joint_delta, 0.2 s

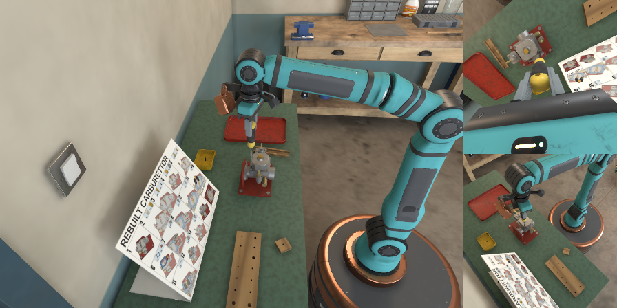R joints -12 -2 84 0 98 13, 615 120 289, 0 -1 -100, 1 100 -1, 31. Camera 338 846 871, 33 -67 -66, -91 -41 -4

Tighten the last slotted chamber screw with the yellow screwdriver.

R499500500501500216491
